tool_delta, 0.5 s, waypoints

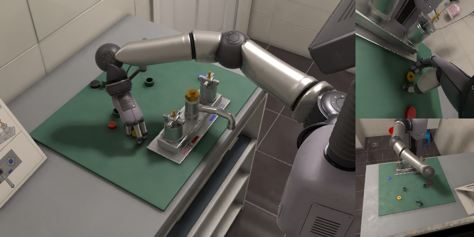R -98 795 738, 0 100 0, 47 0 -88, 42, tips 12 12 104, 20 66 105, 5 67 105, -8 34 55. Camera 815, 1 71 70, 100 -1 0

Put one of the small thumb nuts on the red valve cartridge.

R500500500500500500480t500513499i500490500m500490500r500500499
